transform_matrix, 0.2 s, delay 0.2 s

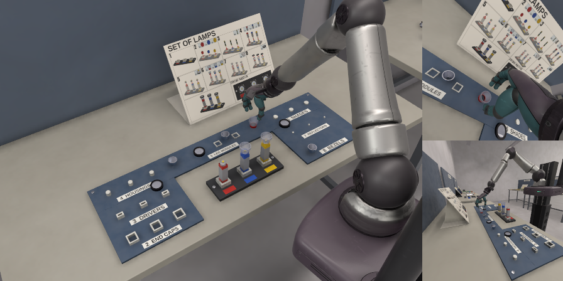R 605 -209 72, 0 1 -100, 98 -17 0, 47, tips 15 16 124, 23 78 125, 6 78 125, -10 40 66, -22 39 59. Camera -89 574 962, 55 -46 -70, -67 -75 -3
matrix: 0.173 0.985 0.000 0.605 0.985 -0.173 0.007 -0.209 0.007 -0.002 -1.000 0.072; gripper: 0.047; thumb: 0.015 0.016 0.124; index: 0.023 0.078 0.125; middle: 0.006 0.078 0.125; ring: -0.010 0.040 0.066; little: -0.022 0.039 0.059

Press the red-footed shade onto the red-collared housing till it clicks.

matrix: 0.174 0.985 -0.004 0.608 0.985 -0.174 0.000 -0.214 -0.001 -0.004 -1.000 0.051; thumb: 0.015 0.015 0.124; little: -0.021 0.039 0.059
